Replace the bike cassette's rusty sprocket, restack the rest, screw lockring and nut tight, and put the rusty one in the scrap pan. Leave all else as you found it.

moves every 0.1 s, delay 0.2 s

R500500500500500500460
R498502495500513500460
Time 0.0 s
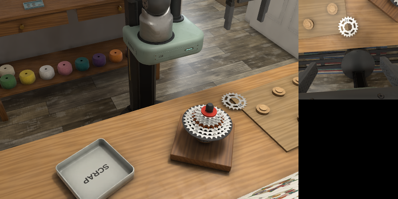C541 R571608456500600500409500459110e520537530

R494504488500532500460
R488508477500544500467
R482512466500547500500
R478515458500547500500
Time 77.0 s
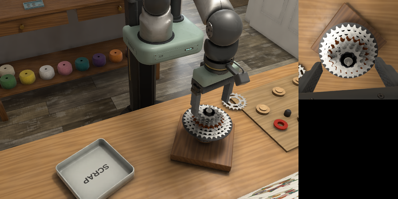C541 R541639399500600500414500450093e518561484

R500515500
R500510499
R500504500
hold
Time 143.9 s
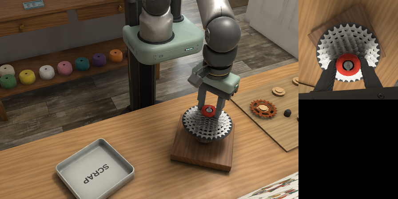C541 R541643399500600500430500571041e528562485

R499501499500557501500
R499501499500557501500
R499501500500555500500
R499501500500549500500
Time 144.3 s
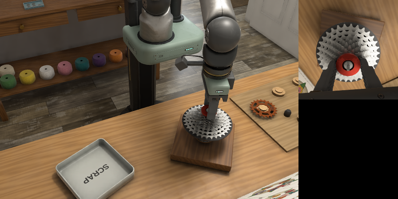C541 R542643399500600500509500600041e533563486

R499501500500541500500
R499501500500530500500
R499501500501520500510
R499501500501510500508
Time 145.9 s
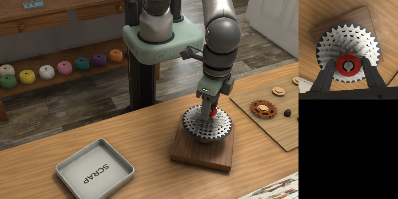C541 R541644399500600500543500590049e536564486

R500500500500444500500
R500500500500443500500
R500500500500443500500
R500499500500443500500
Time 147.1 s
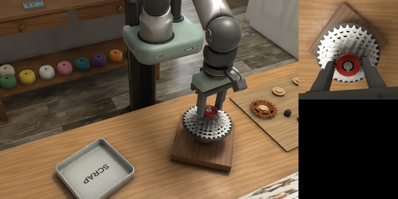C541 R541643398500600500418500443049e519562483

R499500500500443500500
R501500500500443500500
R500499500500443500500
R500500500500443500500
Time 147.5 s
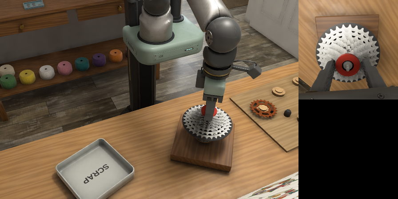C541 R541643399500600500491500400049e513563482

R500500500500443500500
R500500500500444500500
R500500500500451500500
R500500500500459500500
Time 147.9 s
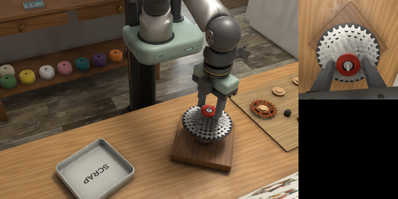C541 R541643399500600500570500429049e508564480

R500501500500470500500
R500500500500481500460
R500500500500491500460
R500500500500498500490
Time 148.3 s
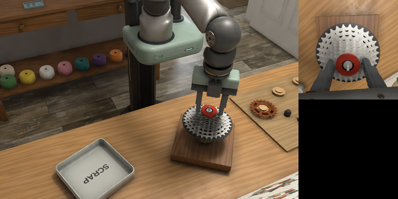C541 R542643399500600500599500484049e504566479

R500500500500500500490
R500500500500500500490
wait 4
R501500500500524500500
R501500500500549500500
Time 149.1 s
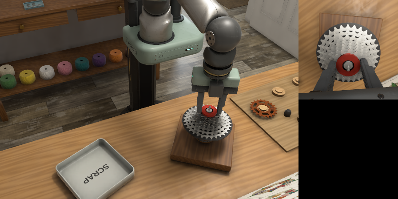C541 R541643399500600500600500492042e503566479

R500500500500557500500
R500500500500556500500
R500500500500556500500
R500500500499557500500
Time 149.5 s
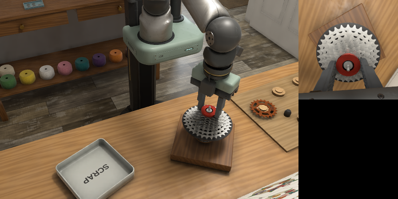C541 R541643399500600500572500430042e507565480

R500500500499557500500
R500500500500557500500
R500500500500557500500
R500500500500557500500
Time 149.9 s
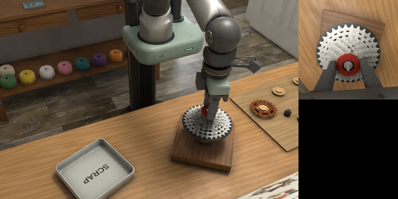C541 R541643399500600500493500400042e513563482

R500500500500557500500
R500500500500557500500
R500500500500557500500
R500500500500557500500
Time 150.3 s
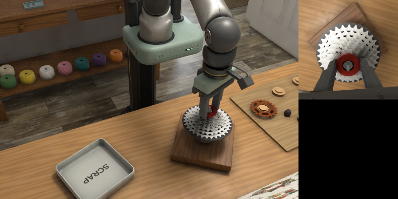C541 R541643399500600500419500441042e518562483

R500500500500557500500
R500500500500557500500
R500500500500557500500
R500500500500557500500
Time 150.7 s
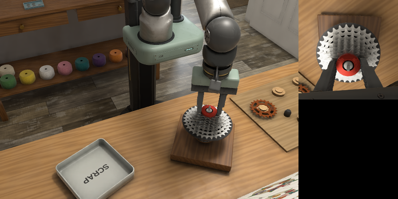C541 R541643399500600500403500524042e524562485

R500500500500557500500
R501500500500557500500
R501500500500557500500
R500500500500557500500
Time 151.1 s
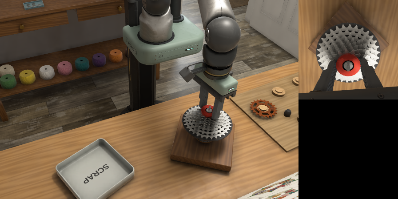C541 R541643399500600500456500590042e529562486

R500501500500557500500e509503500
R500501500500556500500
R500500500500549500500
R501500500500541500500
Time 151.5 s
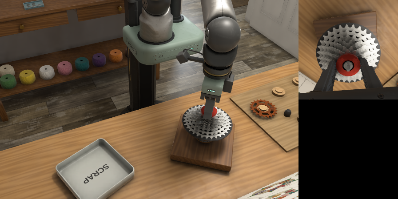C541 R541643399500600500531500595042e534563487

R501500500500530500500
R500500500500519500510
R500500500500509500508
hold
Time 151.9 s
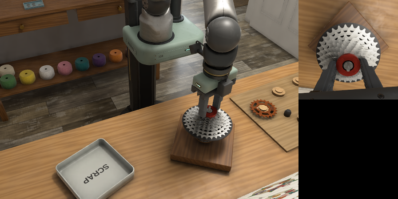C541 R541643399500600500583500556042e538565487

hold
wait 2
R500500500500476500500
R500500500500452500500
R500500500500444500500
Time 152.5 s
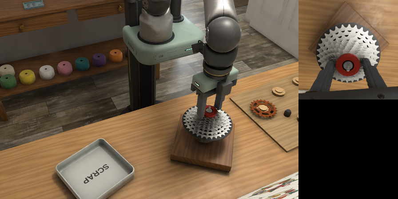C541 R541643399500600500585500552050e539565487

R500500500500443500500
R500500500500443500500
R500500500500443500500
R500500500500443500500
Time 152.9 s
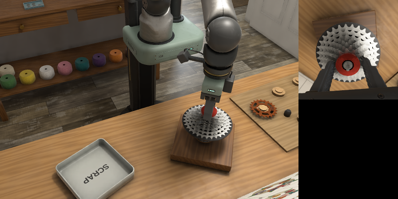C541 R542643399500600500522500598050e534563487

R500500500501443500500
R500500500500444500500
R500500500500443500500
R500500500500443500500
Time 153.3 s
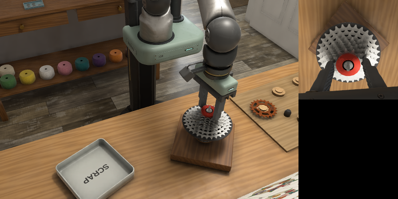C541 R541643399500600500439500580050e528562485

R500501499500443500500
R500500500500443500500
R500499500500443500500
R500500500500443500500
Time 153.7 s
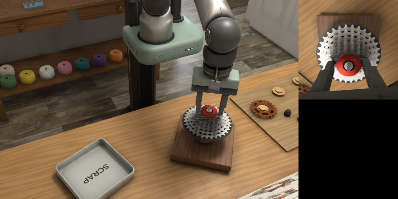C541 R542644399500600500400500505050e523562484

R499501500500444500500
R500500500500444500500
R500500500500443500500
R500500500500443500500
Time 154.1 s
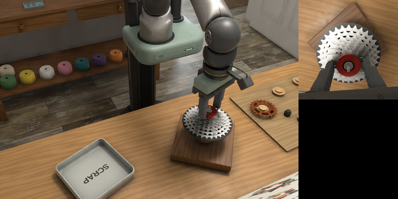C541 R542644399500600500425500434050e517562483

R500500500500443500500
R500500500500443500500
R500500500499444500500
R500500500499444500500
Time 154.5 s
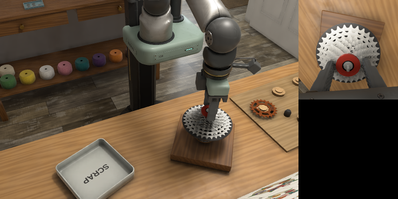C541 R542644399500600500513500401050e512563481

R500500500500444500500
R500500500500450500500
R500500500500459500500
R500500500500471500500
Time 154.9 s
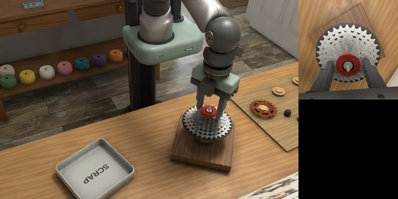C541 R542644399500600500584500445050e507565480

R500500500500481500460
R500500500500491500460
R500500500500497500490
R500500500500500500490
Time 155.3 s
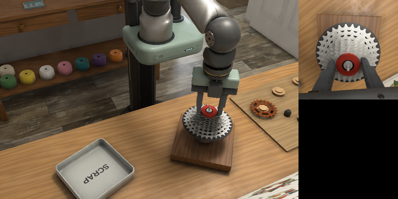C541 R541644399500600500599500490041e504566479

R500500500500500500490
hold
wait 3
R501500500500525500500
R501500500500549500500
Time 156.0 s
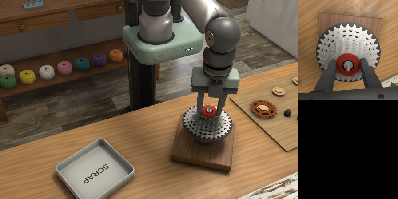C541 R541644399500600500600500492041e504566479

R501500500500556500500
R501500500500557500500
R501500500500557500500
R501500500500557500500e509497502
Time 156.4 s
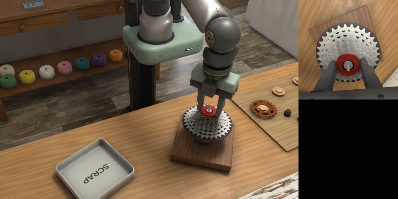C541 R541644399500600500579500439041e507564480

R501500500500557500500
R501500500500557500500
R501500500500557500500
R501500500500557500500
